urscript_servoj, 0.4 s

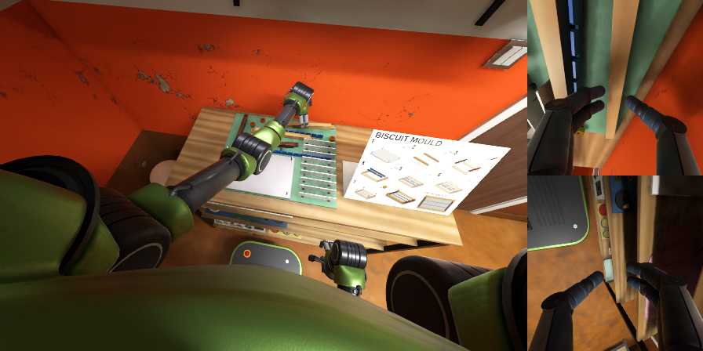R joints 0 -49 140 0 -109 0, 187 -222 759, 38 0 -93, 93 0 38, 31, tips 0 -25 145, 12 24 147, -12 24 147. L joints -22 54 39 -11 -51 -141, 780 -76 868, 4 -26 -97, 99 13 0, 28, tips 0 23 145, 12 -22 147, -12 -22 147. Torso joints 556. Base. Camera 95 10 1542, 45 8 -89, 18 -98 0
servoj([0.0045, -0.8483, 2.4449, -0.0037, -1.9054, -0.0067]) # right
rq_move(192) # right
set_thumb([0.000, -0.025, 0.145]) # right
set_index([0.012, 0.024, 0.147]) # right
set_middle([-0.012, 0.024, 0.147]) # right
servoj([-0.3809, 0.9367, 0.6787, -0.1867, -0.8932, -2.4690]) # left
rq_move(199) # left
set_thumb([0.000, 0.023, 0.145]) # left
set_index([0.012, -0.022, 0.147]) # left
set_middle([-0.012, -0.022, 0.147]) # left
set_torso([0.556])
set_base([0.000, 0.000, 0.0000])

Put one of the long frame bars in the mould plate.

servoj([-0.3811, 0.9361, 0.6379, -0.1937, -0.8527, -2.4581]) # left
set_thumb([0.000, 0.023, 0.146]) # left
set_base([0.000, 0.000, -0.0001])
